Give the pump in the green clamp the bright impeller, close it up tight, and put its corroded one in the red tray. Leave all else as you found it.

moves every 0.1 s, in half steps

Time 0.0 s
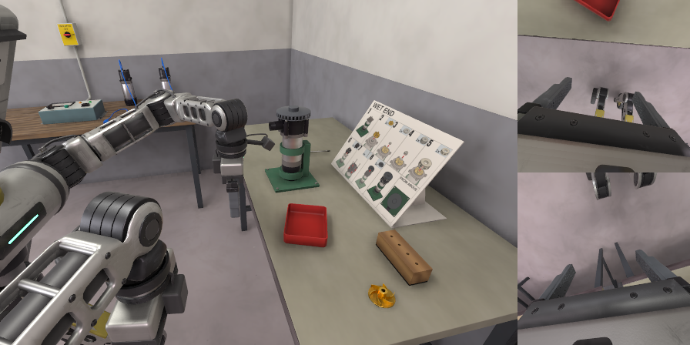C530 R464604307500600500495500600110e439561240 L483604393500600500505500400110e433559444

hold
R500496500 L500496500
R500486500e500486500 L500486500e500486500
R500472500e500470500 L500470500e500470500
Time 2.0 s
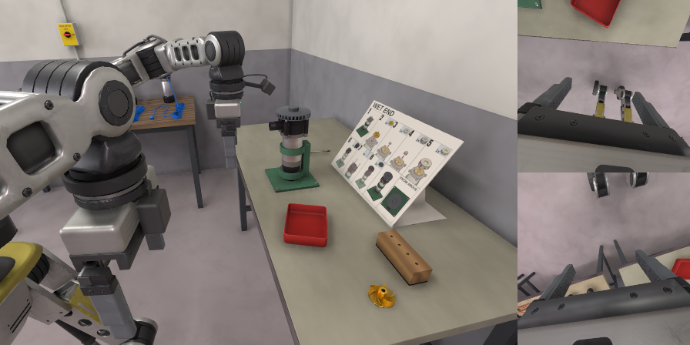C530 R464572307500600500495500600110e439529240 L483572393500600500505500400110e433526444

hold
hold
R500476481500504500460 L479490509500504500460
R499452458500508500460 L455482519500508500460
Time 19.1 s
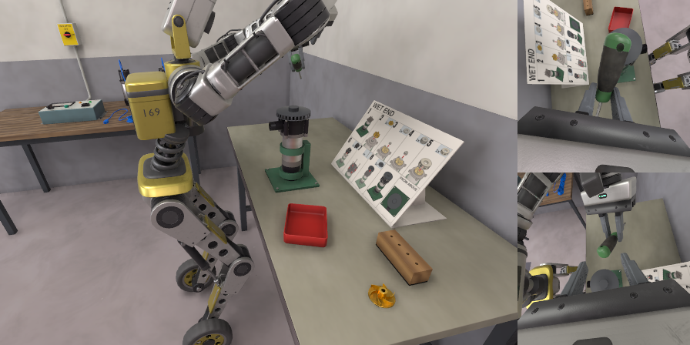C530 R534523498478574564595500532060e519503400 L534548520517583448403523504026e470531583

L467486460451438531500
L472490468459450529500
L480492477471466521500
L490496488484482513500
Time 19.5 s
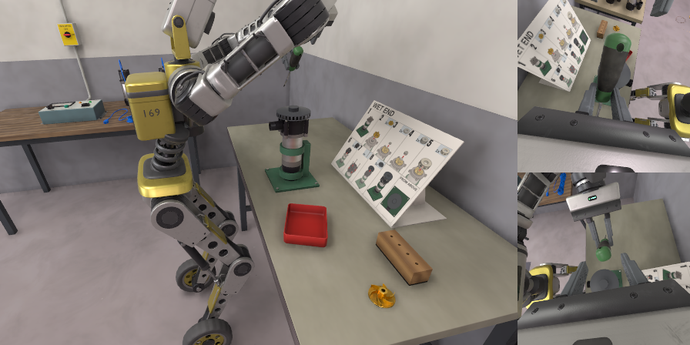C530 R534523498478574564595500532060e519504400 L529545514523571434405501468026e462535588

hold
hold
hold
R494516513
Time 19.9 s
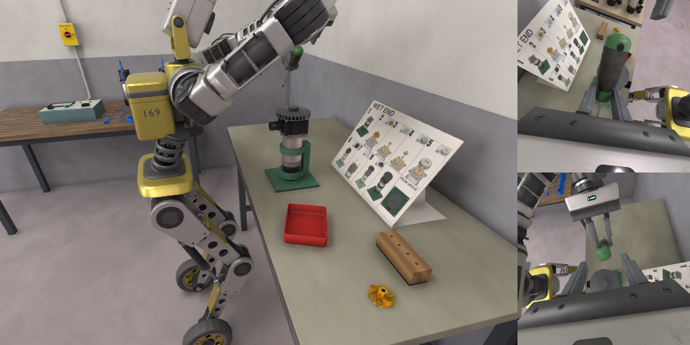C530 R534523498478574564595500532060e519504400 L529545514523571433405500468026e462535589

R491532527
R488542536
R486544538e506500520
R486544538
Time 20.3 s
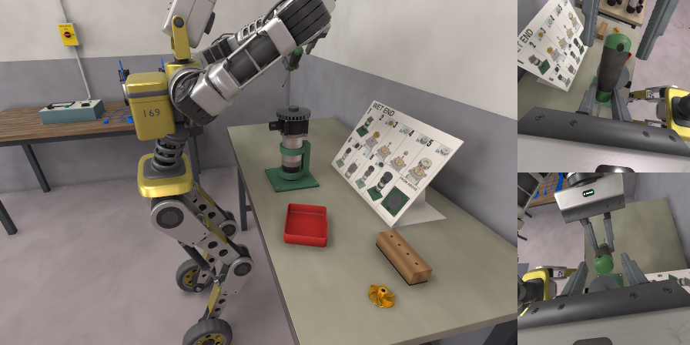C530 R532533506478574564595500532060e521504403 L529545514523571433405500468026e462535589

R486544538
R488540534
R491532527
R495518515
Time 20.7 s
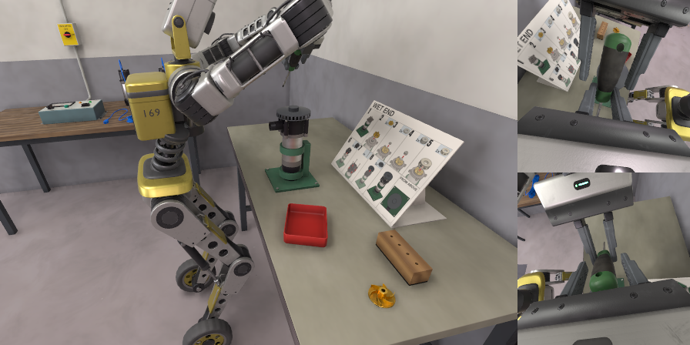C530 R529540513478574564595500532060e523505408 L529545514523571433405500468026e462535589

hold
R500500500
R500498500500500500460
R500498500500500500460
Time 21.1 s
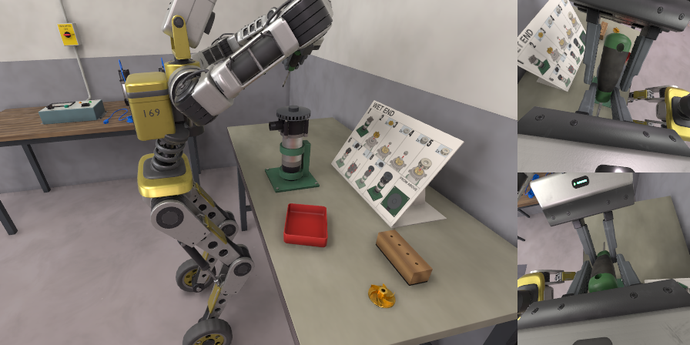C530 R529541513478574564595500532033e523506409 L529545514523571433405500468026e462535589

R500500500500500500460
R500500500500500500490
R500500500500500500490
R500500500500500500490
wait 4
L500500500500500500534
hold
